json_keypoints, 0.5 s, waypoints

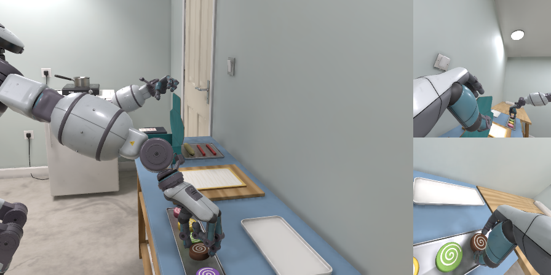R 726 -920 45, 1 0 -100, 64 -77 0, 30, tips 21 23 153, 22 92 154, 9 54 85. L 873 51 296, -29 -88 -37, -60 47 -65, 63, tips 21 -16 153, 30 -99 155, 6 -100 154. Base. Camera 459 -1631 531, 35 90 -26, 94 -35 3
{"right": {"points": [724.7, -920.5, 165.0, 709.9, -900.9, 44.9, 741.6, -939.1, 45.1], "thumb": [21.2, 23.0, 152.9], "index": [21.8, 91.6, 154.1], "middle": [8.6, 54.4, 85.5]}, "left": {"points": [907.5, 156.5, 340.1, 847.8, 70.0, 268.9, 897.5, 31.1, 322.8], "thumb": [21.3, -16.4, 153.2], "index": [29.8, -99.5, 154.7], "middle": [6.0, -100.1, 154.2]}, "base": [0.0, 0.0, 0.000]}

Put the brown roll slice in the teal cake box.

{"right": {"points": [731.2, -841.9, 224.6, 715.6, -824.8, 104.5, 748.7, -858.3, 104.6], "thumb": [21.3, 25.1, 153.1], "index": [21.8, 90.2, 154.3], "middle": [8.6, 54.6, 83.9]}, "left": {"points": [907.0, 156.9, 340.5, 847.3, 70.5, 269.1, 897.2, 31.4, 323.3], "thumb": [21.0, -16.2, 153.2], "index": [29.7, -99.7, 154.7], "middle": [6.0, -100.3, 154.2]}, "base": [0.1, 0.0, 0.000]}
